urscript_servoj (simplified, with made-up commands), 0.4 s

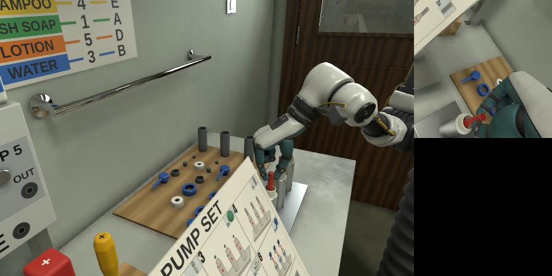R joints 11 4 112 -16 -90 31, 461 -305 160, 0 1 -100, 82 -57 0, 2, tips 14 34 124, 16 56 126, 7 45 63, -10 43 56, -22 42 51. Torso joints 374. Base. Camera 891 59 515, -53 -73 -43, -81 59 -3
servoj([0.1944, 0.0689, 1.9483, -0.2867, -1.5780, 0.5375])
rq_move(251)
set_thumb([0.014, 0.034, 0.124])
set_index([0.016, 0.056, 0.126])
set_middle([0.007, 0.045, 0.063])
set_ring([-0.010, 0.043, 0.056])
set_little([-0.022, 0.042, 0.051])
set_torso([0.374])
set_base([0.000, 0.000, 0.0000])

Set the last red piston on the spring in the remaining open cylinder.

servoj([0.1905, 0.0672, 1.9438, -0.2885, -1.5693, 0.5390])
rq_move(255)
set_thumb([0.015, 0.041, 0.122])
set_index([0.017, 0.048, 0.123])
set_middle([0.007, 0.045, 0.062])
set_ring([-0.011, 0.043, 0.056])
set_little([-0.021, 0.041, 0.052])
set_base([0.000, 0.000, 0.0002])
